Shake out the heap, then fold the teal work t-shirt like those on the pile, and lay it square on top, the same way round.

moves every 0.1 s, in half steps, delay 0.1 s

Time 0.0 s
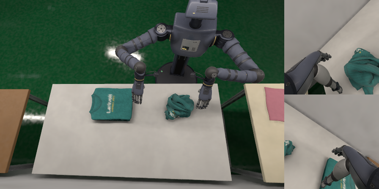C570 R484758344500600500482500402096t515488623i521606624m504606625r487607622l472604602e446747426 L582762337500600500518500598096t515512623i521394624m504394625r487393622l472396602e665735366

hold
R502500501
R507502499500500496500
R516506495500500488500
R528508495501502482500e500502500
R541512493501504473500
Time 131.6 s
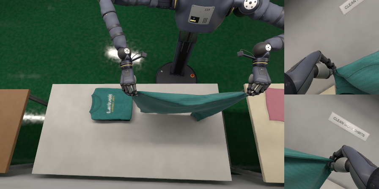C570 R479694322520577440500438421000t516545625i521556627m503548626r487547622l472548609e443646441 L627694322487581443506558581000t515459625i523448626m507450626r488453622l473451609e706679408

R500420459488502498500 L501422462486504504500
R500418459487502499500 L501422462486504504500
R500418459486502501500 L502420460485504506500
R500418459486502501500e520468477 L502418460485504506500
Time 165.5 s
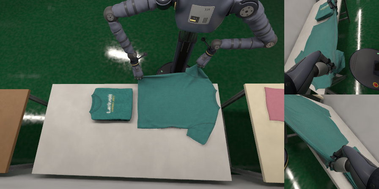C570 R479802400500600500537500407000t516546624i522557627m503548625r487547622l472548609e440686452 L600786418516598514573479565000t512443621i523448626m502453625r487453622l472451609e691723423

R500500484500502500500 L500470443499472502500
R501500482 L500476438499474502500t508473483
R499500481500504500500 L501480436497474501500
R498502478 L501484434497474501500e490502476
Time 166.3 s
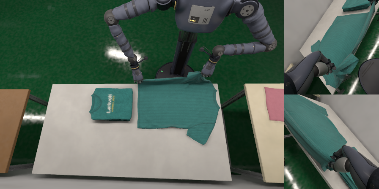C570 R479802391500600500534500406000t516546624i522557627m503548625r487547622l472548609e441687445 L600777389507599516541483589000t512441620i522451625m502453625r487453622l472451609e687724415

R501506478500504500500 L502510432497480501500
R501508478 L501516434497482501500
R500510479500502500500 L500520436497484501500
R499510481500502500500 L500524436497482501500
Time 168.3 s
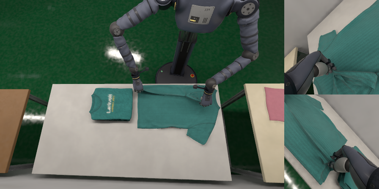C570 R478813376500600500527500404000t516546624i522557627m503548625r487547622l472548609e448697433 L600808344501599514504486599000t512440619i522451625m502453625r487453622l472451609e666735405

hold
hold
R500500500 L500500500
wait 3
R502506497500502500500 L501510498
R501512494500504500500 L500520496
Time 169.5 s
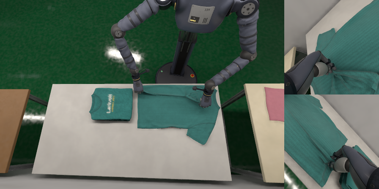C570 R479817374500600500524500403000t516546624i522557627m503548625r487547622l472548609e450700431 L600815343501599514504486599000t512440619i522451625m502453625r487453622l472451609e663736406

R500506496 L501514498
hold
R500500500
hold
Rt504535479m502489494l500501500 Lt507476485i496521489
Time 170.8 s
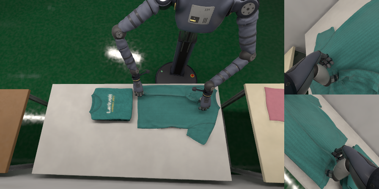C570 R479817373500600500523500403037t515521624i521573625m504573625r487572621l472574609e450701431 L600816343501599514504486599044t516487624i521424625m504431625r488428622l472427609e662736405

Lt499492500
Li500504500
Lt500496500
hold
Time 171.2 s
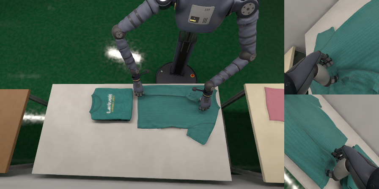C570 R479817373500600500523500403035t515522624i521572625m504572625r487572621l472574609e450701431 L600816343501599514504486599035t515479624i521428625m504428625r488428622l472425609e662736405

hold
hold
R502482497498500499500 L499480497497500501500
R504460493496498500500 L500458496495500502500
R503440490494496499500 L501436489493500501500
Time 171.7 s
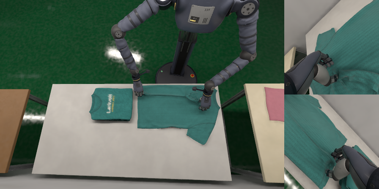C570 R479812372500600498524498403035t515522624i521572625m504572625r487572621l472574609e449698431 L600811342500599511504489599035t515478624i521428625m504428625r488428622l472425609e664736405

R507430488494496499500 L500422484491500500500
R504434484494496499500 L499418477490502501500
R503446483 L497424473490502501500e518476480
R501458482497498498500 L498426462493502501500
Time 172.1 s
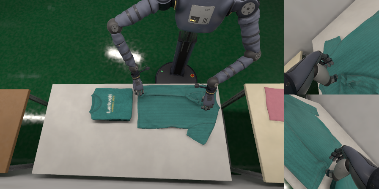C570 R480798368501600494527494404035t515522624i521572625m504572625r487572621l472574609e445688432 L599793336500600504505496600035t515478624i521428625m504428625r488428622l472425609e669732403

R500464479 L498428455493502501500
R499468481498500499500 L498428451493502501500
R502468480498500499500 L496430445493504501500
R500472479498500499500 L497432441493504501500
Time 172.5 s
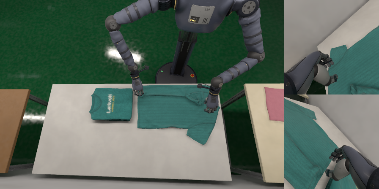C570 R480792364502600492527492404035t515522624i521572625m504572625r487572621l472574609e445682431 L599779326500600499507501600035t515478624i521428625m504428625r488428622l472425609e669727396

R500474479498500499500 L497436436491502500500
R500474479497500498500 L497438436491502500500
R498474478 L497438436493502501500
R497472480497500501500 L497440436493504501500e489470462
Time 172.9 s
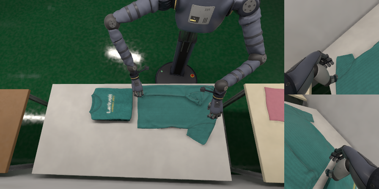C570 R480786360503599490527490404035t515522624i521572625m504572625r487572621l472574609e445679430 L598765312500600493509507599035t515478624i521428625m504428625r488428622l472425609e666722389

R500470479497500501500 L498444435493504501500
R500472479498500499500 L499446433495504502500
R500472479498500499500 L498446435496506503500
R498472478 L497446432497506501500
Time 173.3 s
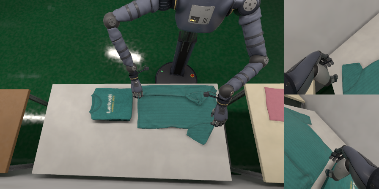C570 R480780355503599488527488404035t515522624i521572625m504572625r487572621l472574609e445674428 L598753298498599489512511599035t515478624i521428625m504428625r488428622l472425609e662716380

R500472479498500499500 L496448429496506500500
R501472478497500498500 L497452427496506500500
R500474479 L499456428496504500500
R499478481 L497464441497504501500
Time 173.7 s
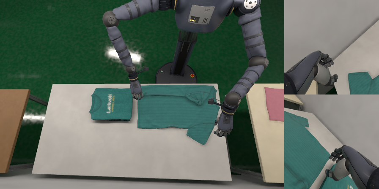C570 R480773350504599487526486405035t515522624i521572625m504572625r487572621l472574609e445670426 L597742280498599487517513598035t515478624i521428625m504428625r488428622l472425609e655709372

R501486487 L497474457497504501500
R501492494499500502500 L501486478
L501494494497500501500
hold
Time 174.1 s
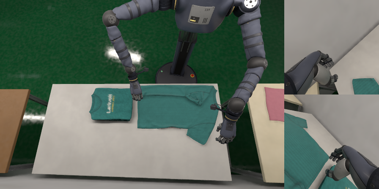C570 R480772348503599486527486405035t515522624i521572625m504572625r487572621l472574609e446668425 L597739275497599486518514597035t515478624i521428625m504428625r488428622l472425609e651705370

R499500502
hold
hold
R501500498498500499500
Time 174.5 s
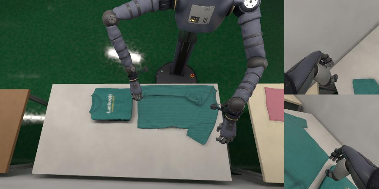C570 R480772349503599486527486405035t515522624i521572625m504572625r487572621l472574609e446669425 L597739276497599486518515597035t515478624i521428625m504428625r488428622l472425609e652706370

R507494492497498496500
R517486482497494496500
R529478468497490494500
R541470456493486492500
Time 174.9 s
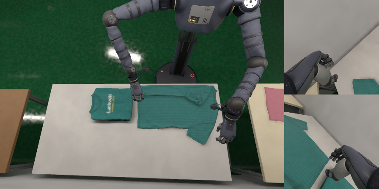C570 R483769344507599484530483406035t515522624i521572625m504572625r487572621l472574609e446670424 L597739276497599486518515597035t515478624i521428625m504428625r488428622l472425609e652706370

R547464449494484490500
R549458445494482490500
R550456443496480491500e515510477
R547454444498482495500e518512471
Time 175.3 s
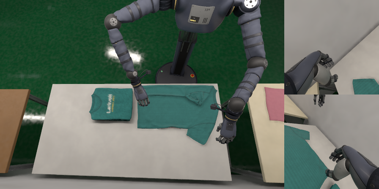C570 R494761333517597482541477412035t515522624i521572625m504572625r487572621l472574609e449672419 L597739276497599486518514597035t515478624i521428625m504428625r488428622l472425609e652705370

R539454444501486498500e514524478 Le498502499
R525456443503492502500e514530483
R511458444506500506500e517528478
R496462445507508508500e518528480
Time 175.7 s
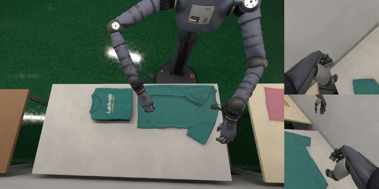C570 R500750319516598487547481414035t515522624i521572625m504572625r487572621l473574609e453677414 L597740276497599486518514597035t515478624i521428625m504428625r488428622l472425609e651706370

R483464445507514508500e519526479
R469466448508522509500e519522479 Le504496497
R459470454508528511500e518522480
R454474460506532510500e516524488
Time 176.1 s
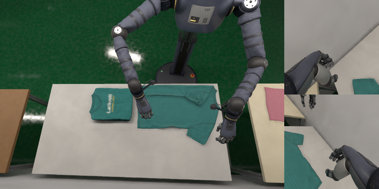C570 R494744309508599491534489407035t515522624i521572625m504572625r487572621l473574609e457682410 L597739275497599486518514597035t515478624i521428625m504428625r488428622l472425609e652705370

R450480467505534507500e515524490
R450484474504532505500e513518489
R455488482504528505500e511514492
R466492488503524504500e508512493
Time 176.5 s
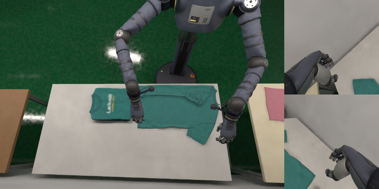C570 R483740303502600494511494401035t515522624i521572625m504572625r487572621l473574609e460687407 L597739276497599486518514597035t515478624i521428625m504428625r488428622l472425609e652705370

R474494492503518504500e506508497
R486496497501510503500
hold
R500500500
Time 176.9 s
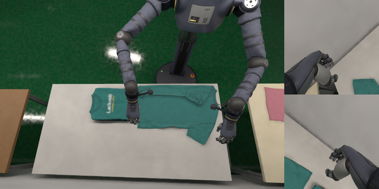C570 R479740302500600495503495400035t515522624i521572625m504572625r487572621l473574609e461688407 L597739276497599486518514597035t515478624i521428625m504428625r488428622l472425609e652705370

hold
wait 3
R502498501
hold
hold
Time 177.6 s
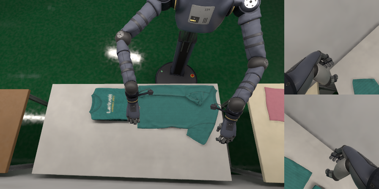C570 R480739302500600495503495400035t515522624i521572625m504572625r487572621l473574609e461688407 L597739276497599486518514597035t515478624i521428625m504428625r488428622l472425609e652705370

hold
R502502501 L500502500
R502510501e500510500 L500510500e500510500
R500520500e500520500 L501520503e500520500
R500528500e500530500 L500528500e500530500
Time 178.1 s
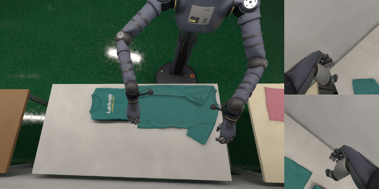C570 R480742302500600495503495400035t515522624i521572625m504572625r487572621l473574609e461690407 L597742276497599486518514597035t515478624i521428625m504428625r488428622l472425609e652707370

R500536500e500538500 L501536498e500536500
R500544500e500542500 L500544500e500542500
R500550500e502546501 L500552500e499544502
R500546500e500542500 L500546500e499542502
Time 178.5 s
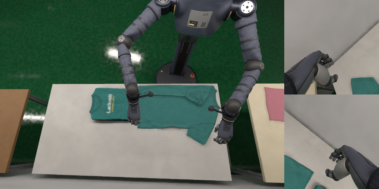C570 R480753302500600495503495400035t515522624i521572625m504572625r487572621l473574609e461699407 L597753276497599486518514597035t515478624i521428625m504428625r488428622l472425609e652716370

R500540500e500540500 L499540502e500540500
R500536500e500540500 L499536502e500540500
R501540503e500540500 L502540501e500540500
R502538501e500538500 L500538500e500538500
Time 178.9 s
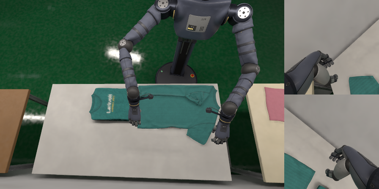C570 R480761302500600495503495400035t515522624i521572625m504572625r487572621l473574609e461708407 L597761276497599486518514597035t515478624i521428625m504428625r488428622l472425609e652725370

R500540500e500538500 L500540500e500540500
R500538500e500540500 L500538500e500540500
R500538500e500540500 L500538500e500540500
R500540500e500540500 L500540500e500540500
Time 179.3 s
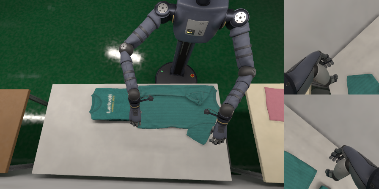C570 R480770302500600495503495400035t515522624i521572625m504572625r487572621l473574609e461716407 L597770276497599486518514597035t515478624i521428625m504428625r488428622l472425609e652734370

R500538500e500540500 L502540501e500540500
R500536500e500538500 L502538501e500538500
R500536500e500536500 L500536500e500536500
R499536502e500536500 L499536502e500536500
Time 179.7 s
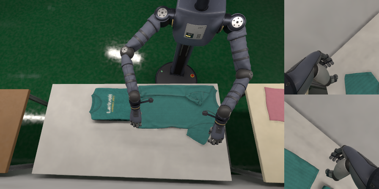C570 R480777302500600495503495400035t515522624i521572625m504572625r487572621l473574609e461725407 L597778276497599486518514597035t515478624i521428625m504428625r488428622l472425609e652742370

R499536502e499536502 L499534502e500536500
R500536500e500536500 L500534500e501536498
R502540501e500540500 L500540500e500540500
R502540501e500540500 L500540500e500540500
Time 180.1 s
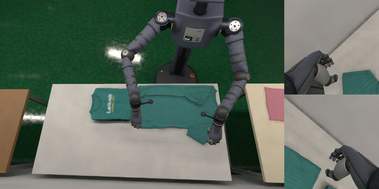C570 R480786302500600495503495400035t515522624i521572625m504572625r487572621l473574609e461733407 L597786276497599486518514597035t515478624i521428625m504428625r488428622l472425609e652750370

R500540500e500540500 L500540500e500540500
R500538500e500540500 L500538500e500540500
R500538500e500540500 L502540501e500540500
R500538500e500538500 L500538500e500540500
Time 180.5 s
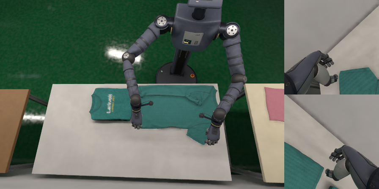C570 R480796302500600495503495400035t515522624i521572625m504572625r487572621l473574609e461742407 L597796276497599486518514597035t515478624i521428625m504428625r488428622l472425609e652759370

R500536500e500538500 L500536500e501540498
R500530500e497538501 L500532500e501538498
R500522500e497530501 L502522501e501528498
R500512500e500516500 L500510500e500516500
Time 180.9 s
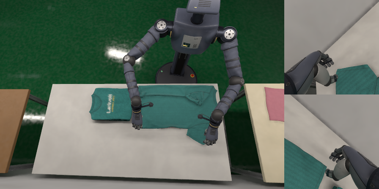C570 R480801302500600495503495400035t515522624i521572625m504572625r487572621l473574609e461750407 L597802276497599486518514597035t515478624i521428625m504428625r488428622l472425609e652767370

Le500504500
L499502502
hold
hold
hold
